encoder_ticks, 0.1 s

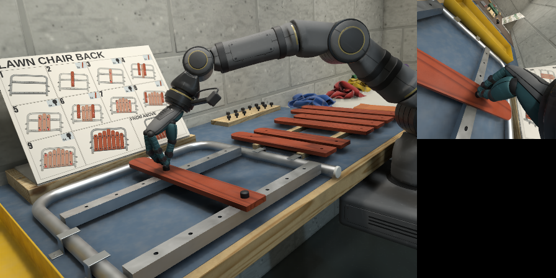R joints -46 40 7 59 14 47 -32, 401 495 62, 1 1 -100, 26 97 1, 0, tips 12 35 105, 20 40 105, 5 41 105. Torso joints 425. Base. Camera -169 863 289, 73 -63 -27, -67 -73 -10
1523,2505,2127,2720,2209,2585,1689,0,12,35,105,20,40,105,5,41,105,425,0,0,2048

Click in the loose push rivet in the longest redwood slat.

1522,2510,2126,2713,2208,2591,1691,0,13,45,101,19,36,103,5,37,103,425,0,0,2048
